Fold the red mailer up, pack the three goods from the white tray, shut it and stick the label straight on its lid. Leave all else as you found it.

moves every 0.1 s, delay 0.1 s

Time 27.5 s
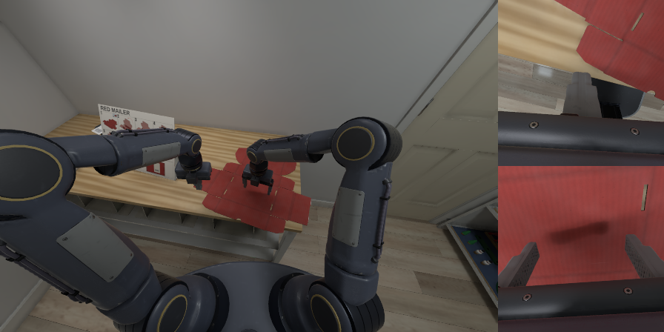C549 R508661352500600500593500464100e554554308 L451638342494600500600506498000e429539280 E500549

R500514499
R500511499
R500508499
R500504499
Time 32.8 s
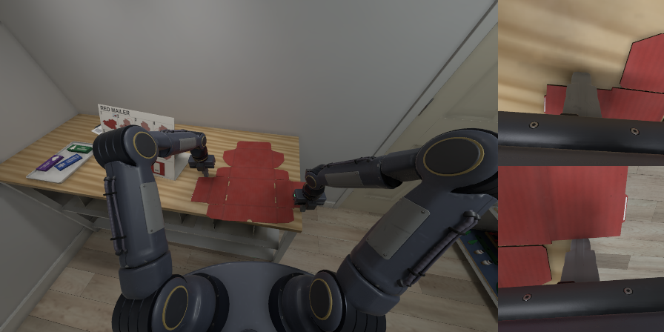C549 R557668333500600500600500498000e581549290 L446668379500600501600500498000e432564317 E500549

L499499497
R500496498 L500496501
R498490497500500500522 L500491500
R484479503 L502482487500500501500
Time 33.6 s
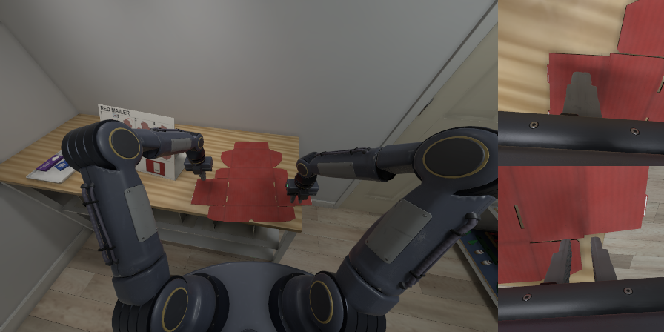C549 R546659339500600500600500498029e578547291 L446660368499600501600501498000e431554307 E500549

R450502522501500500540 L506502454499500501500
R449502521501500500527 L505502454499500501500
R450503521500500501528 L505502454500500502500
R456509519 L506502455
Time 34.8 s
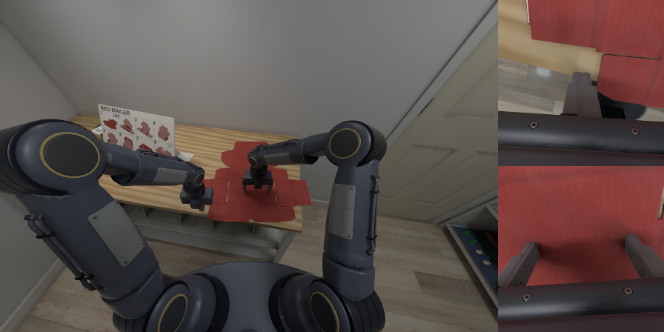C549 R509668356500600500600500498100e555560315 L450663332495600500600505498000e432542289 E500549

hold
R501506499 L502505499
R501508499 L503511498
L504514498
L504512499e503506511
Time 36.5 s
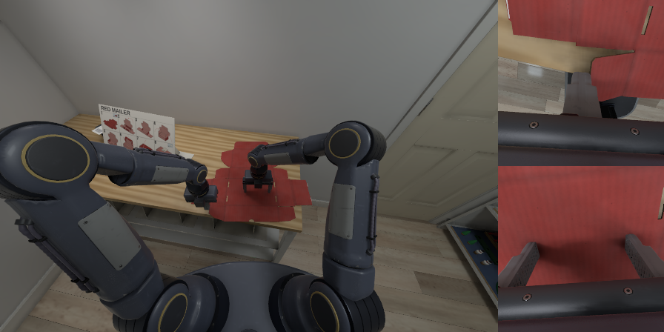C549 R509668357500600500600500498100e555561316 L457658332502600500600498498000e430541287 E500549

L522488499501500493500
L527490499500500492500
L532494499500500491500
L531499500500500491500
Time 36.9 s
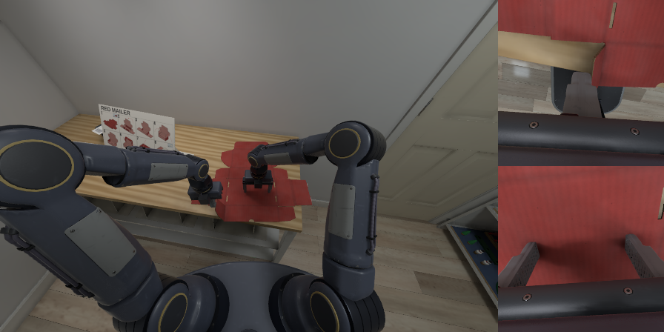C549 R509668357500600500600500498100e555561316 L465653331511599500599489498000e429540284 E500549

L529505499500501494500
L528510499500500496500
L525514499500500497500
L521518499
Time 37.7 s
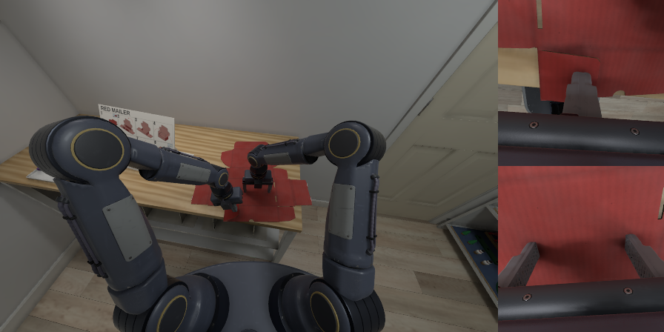C549 R509668357500600500600500498100e555561315 L485664331522598499598478498000e438545298 E500549

L497478500501500501500
L492460501501500504500
L482456507500500505500
L472465514500500505500
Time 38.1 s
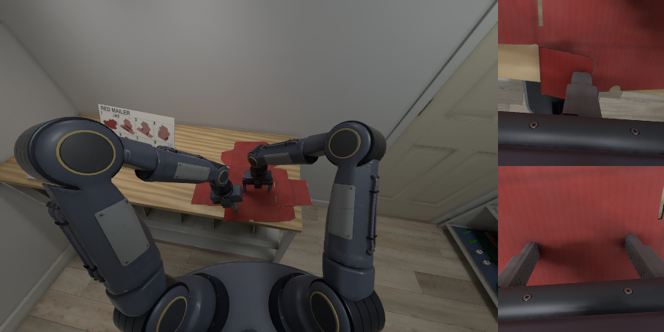C549 R509668357500600500600500498100e555561315 L484656331520598500598480498000e436542291 E500549

L463478521500500505500
L459491526500500505500
L458497530500500505500
L461499533500500505500
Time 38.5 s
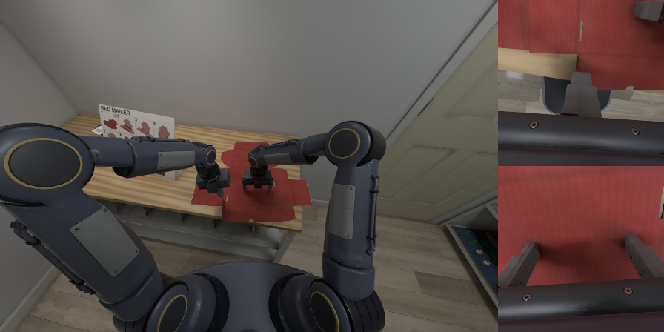C549 R509668357500600500600500498100e555561316 L470646340513599500599487498000e430541286 E500549

L471503540500500505500
L481507545500500505500
L487510549500500505500
L490510550500500505500
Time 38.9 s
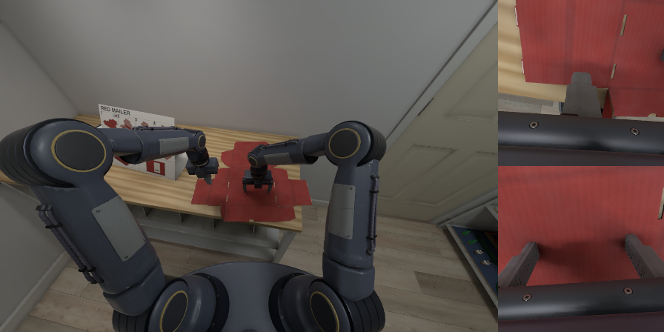C549 R509668357500600500600500498100e555561315 L457647357506600500600494498000e431546296 E500549

L491510550501500505500
L492513546501500504500
L494526534501500505500
L497537519501500505500
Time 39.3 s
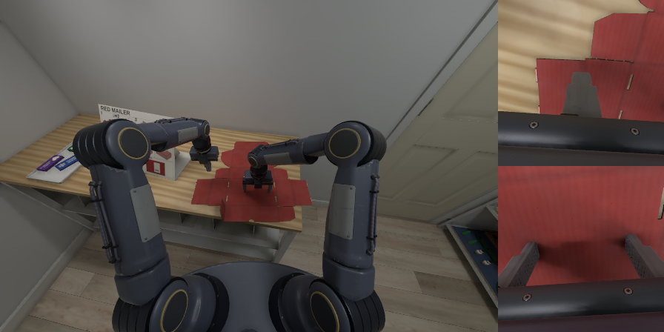C549 R509668357500600500600500498100e555561315 L453652378499600499600501498000e436557311 E500549

L499526507
hold
hold
hold
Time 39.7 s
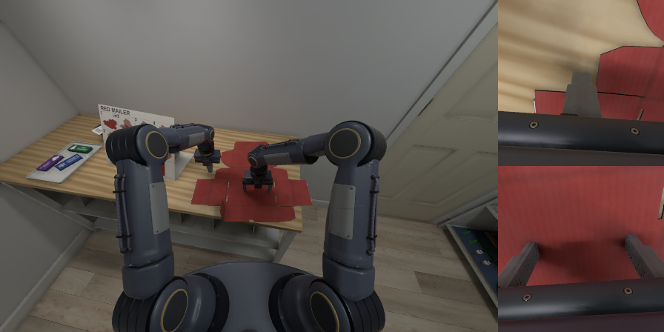C549 R509668356500600500600500498100e555561315 L452663383495600500600505498000e439564318 E500549

L502505500
L503511500
L503514499
L503513499
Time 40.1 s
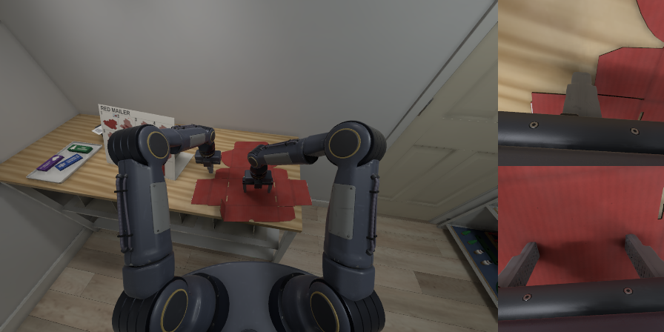C549 R509668356500600500600500498100e555561315 L452665384495600500600505498000e440565319 E500549

L504507499
L506502500
L507500500
L506499500
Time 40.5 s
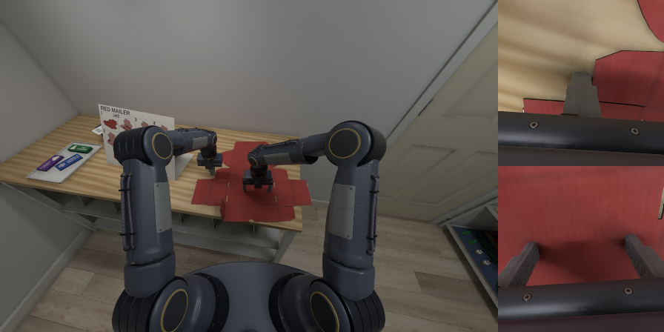C549 R509668357500600500600500498100e555561315 L454668384495600500600505498000e441566320 E500549

L504493499500500499500
L505485499500500497500
L506481499500500496500
L508481499500500496500
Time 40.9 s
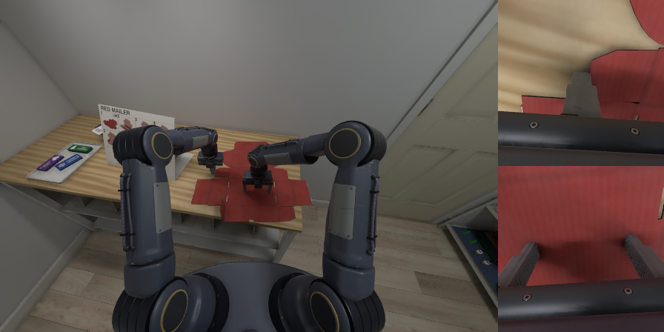C549 R509668356500600500600500498100e555561315 L455666383496600500600504498000e441565319 E500549

L510482499500500496500
L512484499500501495500
L515485499500501495500
L517486499500500494500
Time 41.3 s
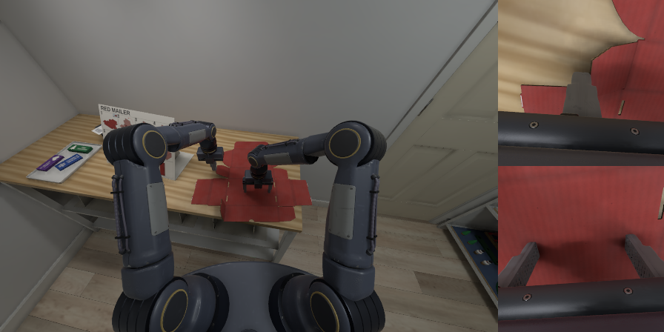C549 R509668357500600500600500498100e555561315 L458658383502600500600498498000e439562317 E500549

L523488499500500493500
L528490499500500492500
L532494499500500491500
L532498499500500491500
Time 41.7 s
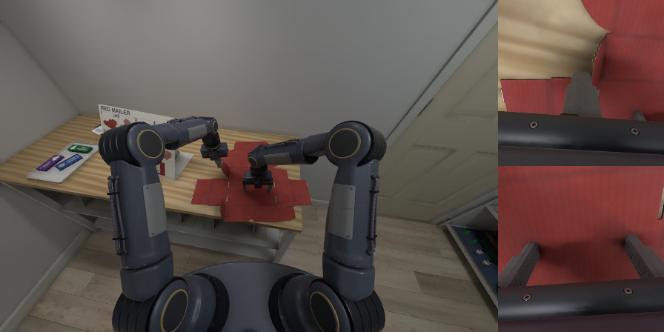C549 R509668357500600500600500498100e555561315 L466653383511599500599489498000e439561316 E500549

L529505499500500493500
L528510499500500496500
L524514499500500498500
L522518499500500498500
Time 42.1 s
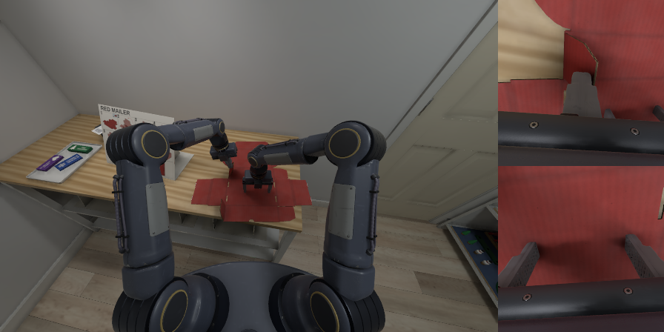C549 R509668357500600500600500498100e555561315 L479655383520598500598480498000e441563318 E500549

L517523499
L512524499
L506515499
L501501499
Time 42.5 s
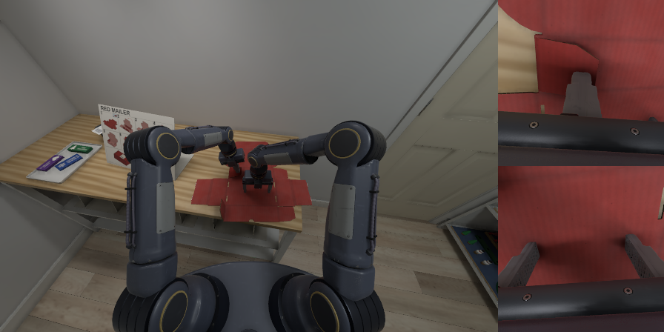C549 R509668356500600500600500498100e555561315 L487664383522598499598478498000e445568322 E500549

L496479499500500501500
L491460499500500503500
L481456498500500505500
L471465496500500505500
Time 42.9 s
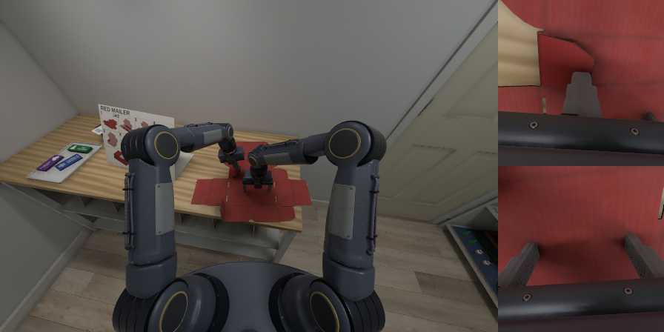C549 R509668356500600500600500498100e555561315 L485656383520598500598480498000e444564319 E500549

L459478494500500505500
L452492492500500505500
L449497491500500504500
L448497490500500504500
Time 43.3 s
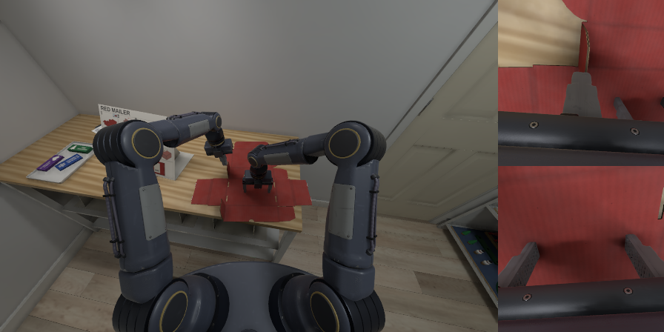C549 R509668357500600500600500498100e555561315 L469646381513599500599487498000e439557312 E500549

L448498490500500505500
L450499488500500505500
L456504479500500505500
L463509470500500505500
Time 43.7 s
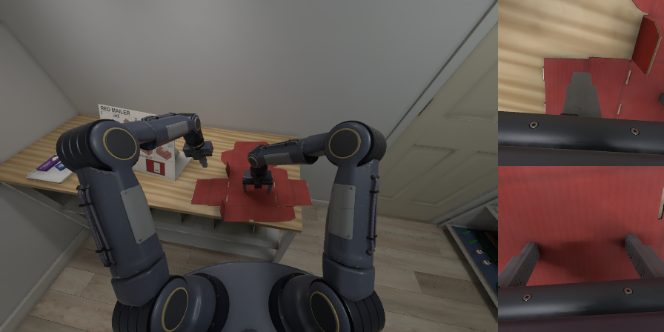C549 R509668357500600500600500498100e555561315 L447646376506600500600494498000e430554307 E500549

L470513463499500505500
L476518462500500505500
L485530472500500505500e494499496
Re502506505 L492538485500500505500
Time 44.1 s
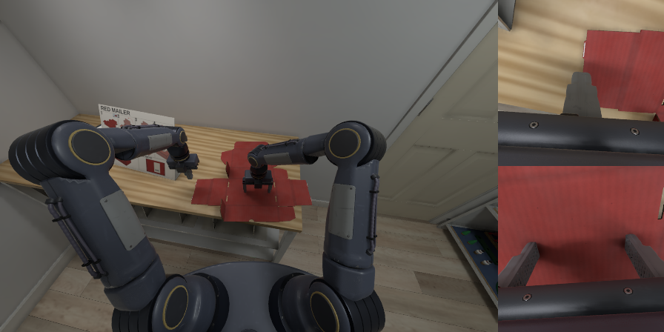C549 R509668357500600500600500498100e555561315 L433652362499600500600501498000e425549298 E500549

L497527494
hold
L500500499500500500500
L501499500
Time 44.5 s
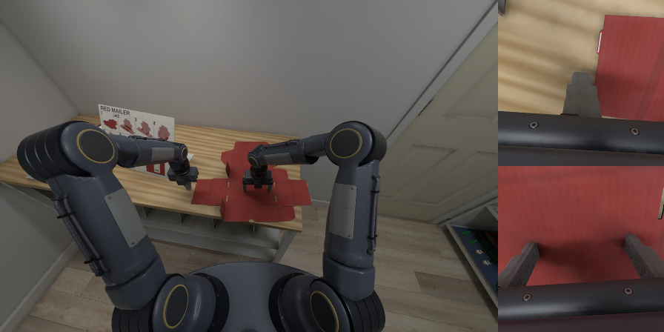C549 R509668357500600500600500498100e556561316 L430663358495600500600505498000e425551301 E500549

hold
hold
hold
L501499500
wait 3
L501506499
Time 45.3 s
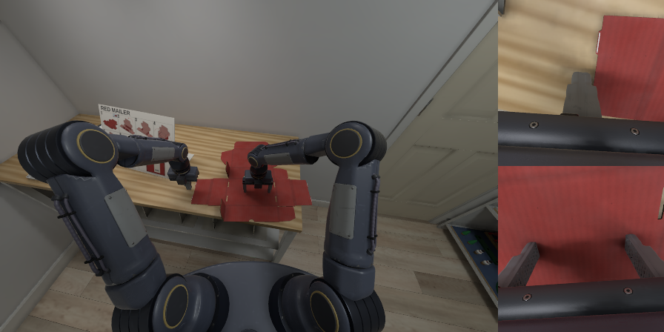C549 R509668357500600500600500498100e556561316 L431662358495600500600505498000e425551301 E500549

L502512499
L502514499
L503512499
L505507499
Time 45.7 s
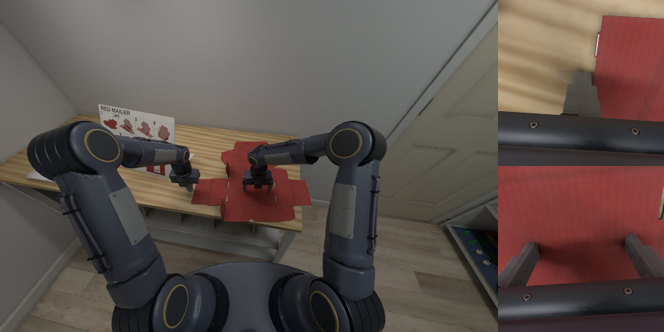C549 R509668357500600500600500498100e556561316 L431667358495600500600505498000e426553303 E500549

L506502499
L507500499500500500500
L505499500500500499500
L505492500500500496500
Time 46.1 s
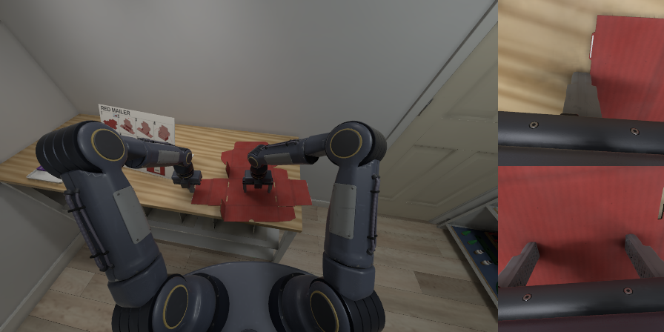C549 R509668357500600500600500498100e556561316 L433668358494600500600506498000e427553305 E500549

L506485499500500491500
L507484499500500486500
L508487499500500483500
L509488499500500481500
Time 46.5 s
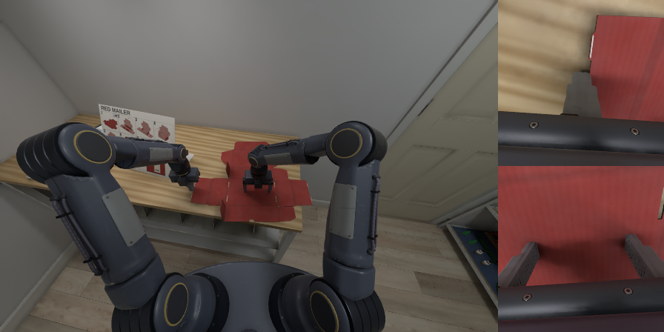C549 R509668357500600500600500498100e556561316 L434664358506600500600494498000e422552301 E500549

L510488499500501480500
L511490499500501481500
L513490499500500481500
L516490499499500481500
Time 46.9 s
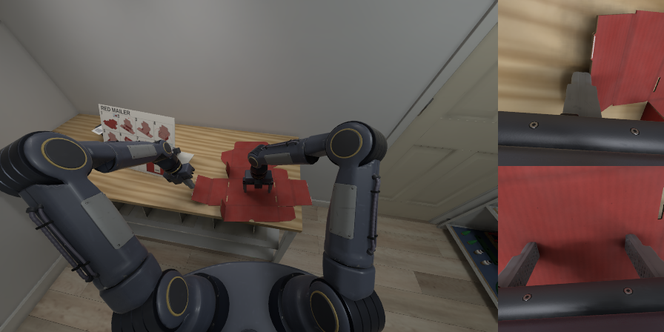C549 R509668357500600500600500498100e556561316 L436659358532595500595468498000e412555297 E500549

L518491499499500481500
L521493499500500481500
L525494499500500482500
L529493499500501488500
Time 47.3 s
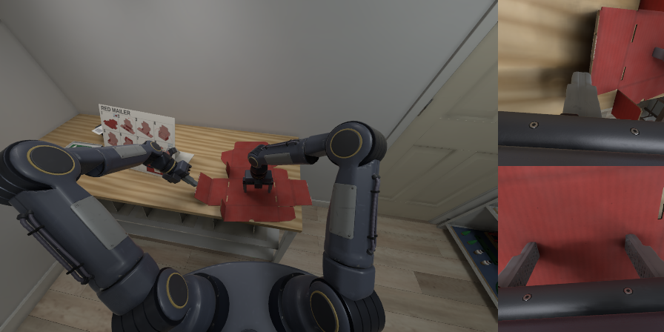C549 R509668357500600500600500498100e556561316 L441655358556583499583444499000e405559296 E500549

L530491499
L527483499500500501500
L524481499500500505500
L523483499500500507500
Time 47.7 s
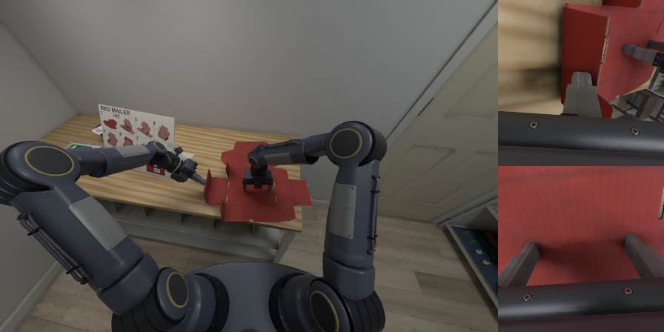C549 R509668357500600500600500498100e556561316 L453650358563578499577437498000e406558296 E500549

L525485499500500507500
L526488499500500509500
L526491499500500510500
L527494499500500510500
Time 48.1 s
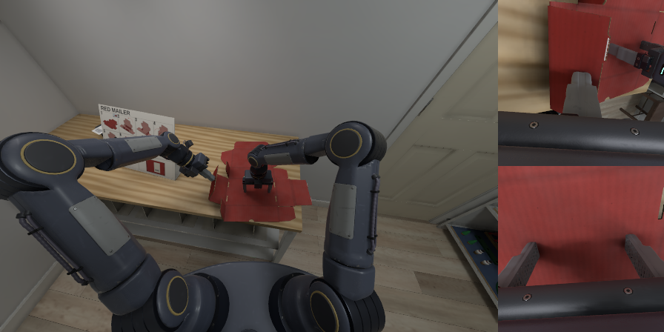C549 R509668357500600500600500498100e556561316 L463644357554584499584446499000e413552295 E500549

L528497499500500510500
L528501499500500510500
L526503499501500509500
L516502500501500506500
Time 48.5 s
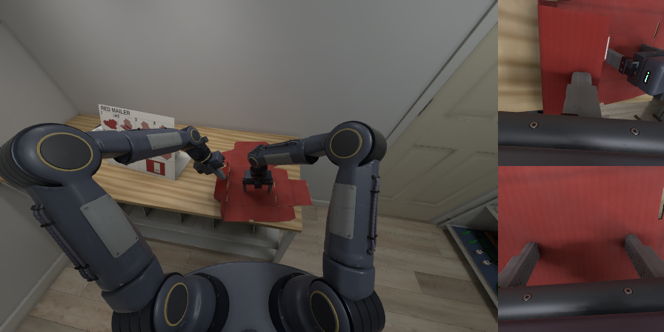C549 R509668357500600500600500498100e556561316 L475643357540592499592460499000e423549297 E500549

L505498499
L497485500
L494470500
L494462500
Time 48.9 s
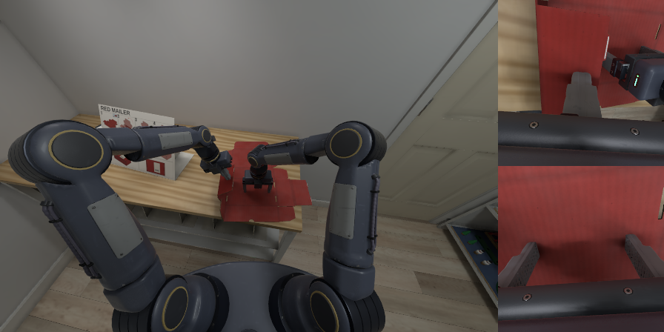C549 R509668357500600500600500498100e556561316 L478641357535594500594465498000e426547296 E500549

R503505498500500500484 L496465499500500501520
R511490494 L505480499499500508500
R523473489500500499467 L515496499500500515540
R532466483500500499500 L525509498500501518540
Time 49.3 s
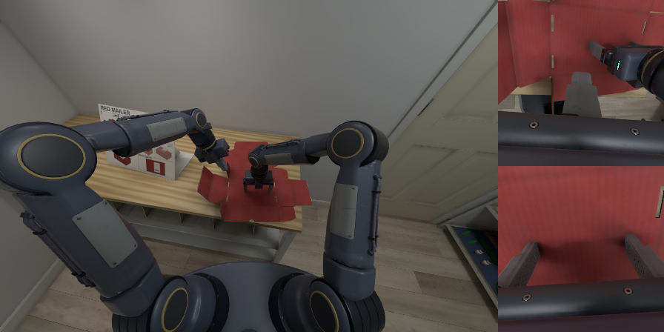C549 R511666355500600500600500498092e557560314 L477628357531595500595469499000e428544291 E500549

R538472476500500499474 L530518498500500517540
R541483473500500499500 L532529499500500515540
R542489472500500499482 L530538499501500512540
R542492472 L521546499501500507532
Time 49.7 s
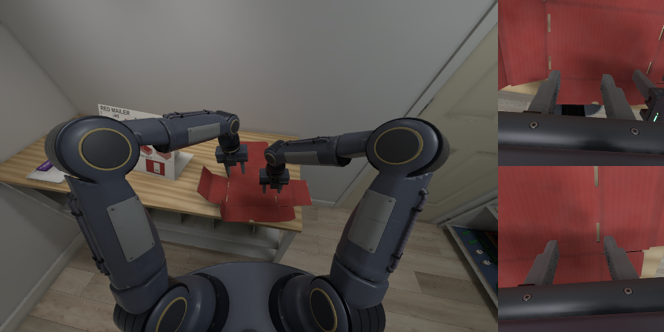C549 R526655346502600501600498498051e568549300 L489635357506600499600494498053e442546299 E500549

R542493471499500498480 L510551499501500502532
R542495471 L503554499500500500500
R539500473500500498479 L499551499
R528519481 L499532499
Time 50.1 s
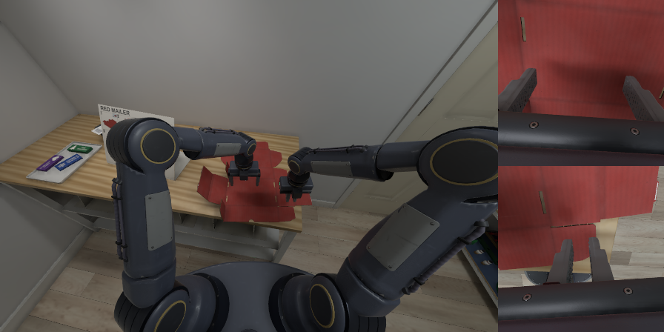C549 R544652334503600500600497498017e576543284 L495657357500600500600500498100e452553308 E500549

R513536491 L500509499
R504527497499500499500
L499500499
hold
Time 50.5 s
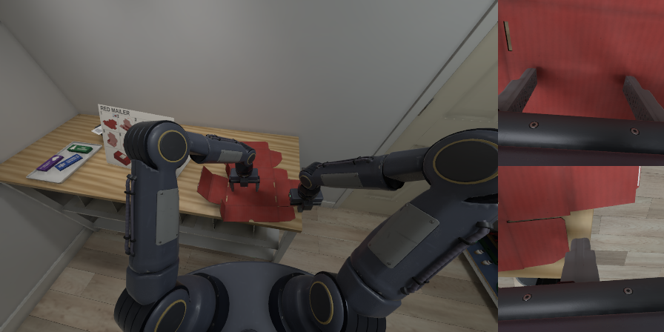C549 R552663329505600500600495498000e578545286 L495665356500600500600500498100e454556311 E500549

hold
R500500499
hold
L499499499
L498500499
hold
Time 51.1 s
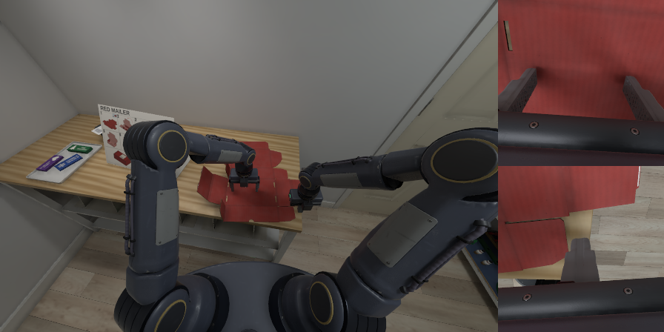C549 R552663329505600500600495498000e578545286 L495665356500600500600500498100e454556312 E500549

L499500499
hold
hold
R498505499 L500503499
R498511499 L500508499
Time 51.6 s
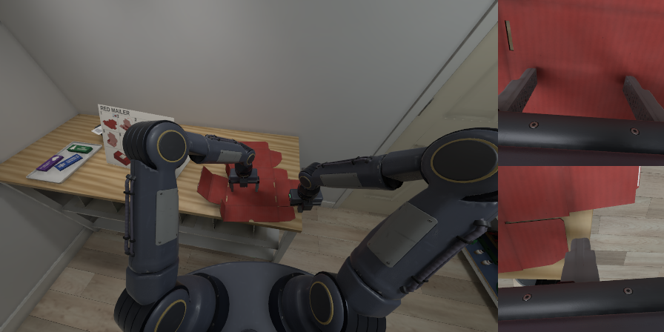C549 R552663329505600500600495498000e578545286 L494665356500600500600500498100e454556312 E500549

R498514500 L499511499
R498512500 L499509499
R495507500 L499508499
R494502500
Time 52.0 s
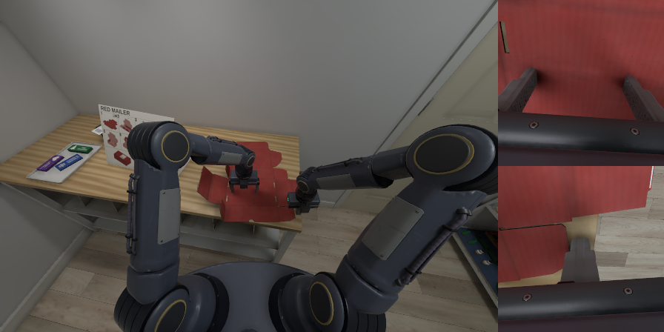C549 R551668329505600500600495498000e577547291 L494668357500600500600500498100e455557313 E500549

R493500500
R494499500
R495493499500500501500
R494486499500499503500
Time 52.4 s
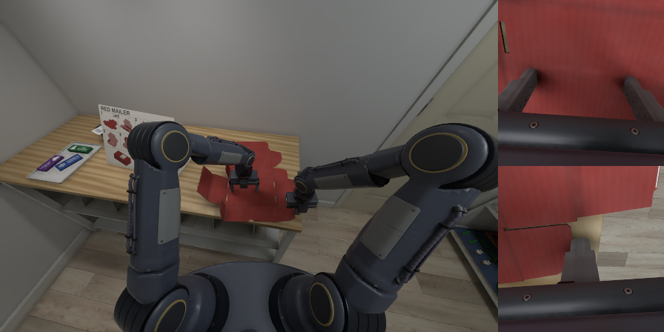C549 R550668330506600500600494498000e576547293 L494668357500600500600500498100e455557313 E500549

R493481500501499504500
R492481500501500504500
R490482500500500505500
R487484500500500505500
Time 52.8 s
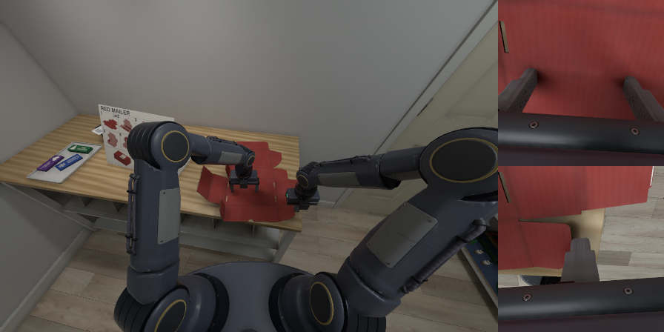C549 R548661330501600500600499498000e577545287 L494668357500600500600500498100e455557313 E500549

R485485500500500506500
R482486500501500506500
R477488500501500507500e504500495
R471490500500500509500
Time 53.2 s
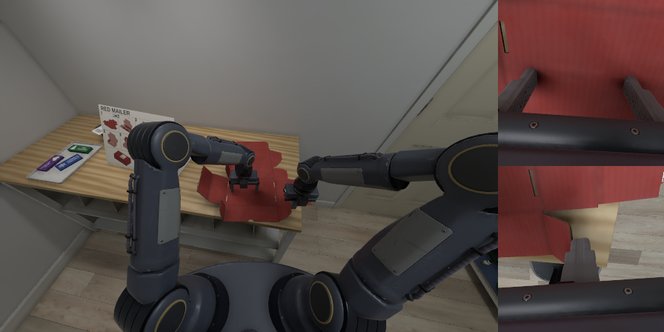C549 R543654330494600500600506498000e578543282 L494668357500600500600500498100e455557313 E500549

R468495500500500509500
R468499500500500509500
R470504500500500507500 L499508499
R473509500501500504500
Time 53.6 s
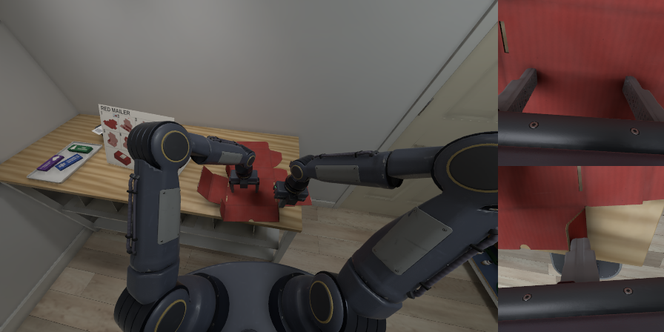C549 R530653330481598500598519498000e579544284 L494668357500600500600500498100e455557313 E500549

R476514499500500502500
R479518499500500502500
R484522500
R488523499
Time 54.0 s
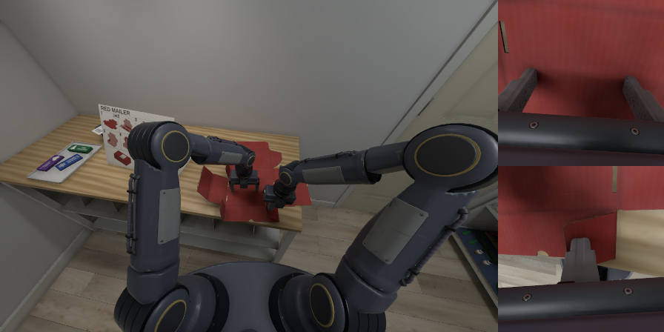C549 R520660330478598501598522498000e575547292 L494668357500600500600500498100e455557313 E500549

R493515499
R498501499
R503479500500500499500
R509460501500500497500
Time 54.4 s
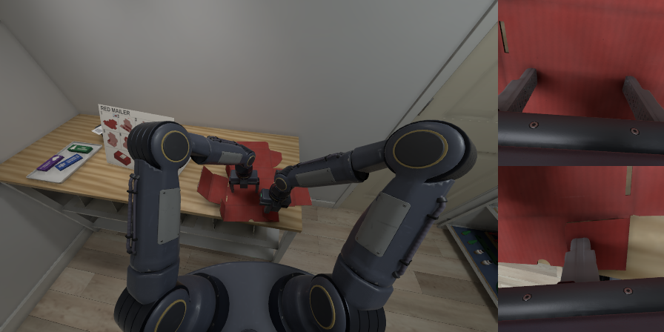C549 R518664330478598500598522498000e572549298 L494668357500600500600500498100e455557313 E500549

R518457506500500495500
R527465513500500495500
R536478520500499495500
R541491525499500495500
